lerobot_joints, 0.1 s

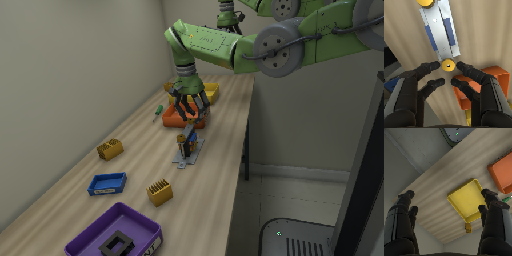R joints 36 -22 93 43 115 154 23, 408 -431 229, 0 0 -100, 55 84 0, 126, tips 18 -74 147, 18 74 147, -18 74 147, -18 -74 147. L joints -29 -12 69 41 45 -120 -126, 457 -30 94, -2 -6 -100, 96 -28 0, 30, tips 19 23 147, 18 -23 146, -18 -13 144, -18 14 144. Torso joints 776. Base. Camera 212 621 435, 32 -81 -49, -95 -31 -11
{"right_j1.pos": 35.5, "right_j2.pos": -21.5, "right_j3.pos": 92.9, "right_j4.pos": 43.4, "right_j5.pos": 115.1, "right_j6.pos": 153.7, "right_j7.pos": 22.6, "right_grip.pos": 100, "right_thumb_x.pos": 18.4, "right_thumb_y.pos": -73.8, "right_thumb_z.pos": 146.7, "right_index_x.pos": 18.4, "right_index_y.pos": 73.7, "right_index_z.pos": 146.7, "right_middle_x.pos": -18.4, "right_middle_y.pos": 73.7, "right_middle_z.pos": 146.7, "right_ring_x.pos": -18.4, "right_ring_y.pos": -73.7, "right_ring_z.pos": 146.7, "left_j1.pos": -29.0, "left_j2.pos": -12.0, "left_j3.pos": 69.3, "left_j4.pos": 41.0, "left_j5.pos": 44.7, "left_j6.pos": -120.1, "left_j7.pos": -125.8, "left_grip.pos": 24, "left_thumb_x.pos": 18.9, "left_thumb_y.pos": 23.1, "left_thumb_z.pos": 146.6, "left_index_x.pos": 18.4, "left_index_y.pos": -23.2, "left_index_z.pos": 146.4, "left_middle_x.pos": -18.4, "left_middle_y.pos": -13.1, "left_middle_z.pos": 143.7, "left_ring_x.pos": -18.4, "left_ring_y.pos": 13.7, "left_ring_z.pos": 143.6, "t1.pos": 775.6, "forward.pos": 0.0, "left.pos": 0.0, "turn_left.pos": 0.0}

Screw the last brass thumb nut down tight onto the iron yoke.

{"right_j1.pos": 35.5, "right_j2.pos": -21.6, "right_j3.pos": 93.0, "right_j4.pos": 43.4, "right_j5.pos": 115.1, "right_j6.pos": 153.7, "right_j7.pos": 22.6, "right_grip.pos": 100, "right_thumb_x.pos": 18.4, "right_thumb_y.pos": -73.8, "right_thumb_z.pos": 146.7, "right_index_x.pos": 18.4, "right_index_y.pos": 73.6, "right_index_z.pos": 146.7, "right_middle_x.pos": -18.4, "right_middle_y.pos": 73.6, "right_middle_z.pos": 146.7, "right_ring_x.pos": -18.4, "right_ring_y.pos": -73.6, "right_ring_z.pos": 146.7, "left_j1.pos": -28.9, "left_j2.pos": -12.9, "left_j3.pos": 72.1, "left_j4.pos": 38.1, "left_j5.pos": 41.6, "left_j6.pos": -115.6, "left_j7.pos": -100.1, "left_grip.pos": 26, "left_thumb_x.pos": 18.9, "left_thumb_y.pos": 24.1, "left_thumb_z.pos": 146.5, "left_index_x.pos": 18.4, "left_index_y.pos": -24.2, "left_index_z.pos": 146.4, "left_middle_x.pos": -18.4, "left_middle_y.pos": -23.1, "left_middle_z.pos": 146.7, "left_ring_x.pos": -18.4, "left_ring_y.pos": 22.7, "left_ring_z.pos": 146.6, "t1.pos": 775.5, "forward.pos": -0.1, "left.pos": 0.1, "turn_left.pos": 0.0}
